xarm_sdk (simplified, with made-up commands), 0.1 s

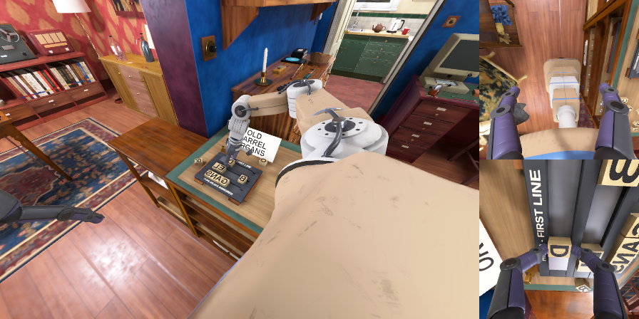R 388 -516 44, 21 0 -98, 0 100 0, 31, tips 0 -24 146, 0 24 146. L 345 30 339, 0 0 -100, 0 -100 0, 126, tips 0 75 146, 0 -74 147. Base. Head -58 45. Camera 61 -72 613, 37 -60 -71, -85 -53 0
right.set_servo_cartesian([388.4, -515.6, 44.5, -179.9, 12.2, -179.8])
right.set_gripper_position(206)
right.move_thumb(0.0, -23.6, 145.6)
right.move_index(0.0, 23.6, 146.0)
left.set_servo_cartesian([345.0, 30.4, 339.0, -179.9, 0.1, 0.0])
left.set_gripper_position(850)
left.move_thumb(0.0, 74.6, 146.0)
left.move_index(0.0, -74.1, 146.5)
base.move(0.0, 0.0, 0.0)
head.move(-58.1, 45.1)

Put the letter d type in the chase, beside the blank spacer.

right.set_servo_cartesian([389.7, -515.2, 42.7, -180.0, 12.3, -179.9])
right.set_gripper_position(109)
right.move_thumb(0.0, -22.6, 145.6)
right.move_index(0.0, 23.6, 147.0)
left.set_servo_cartesian([345.2, 30.3, 338.8, -179.8, 0.1, 0.0])
base.move(-0.1, 0.0, 0.0)
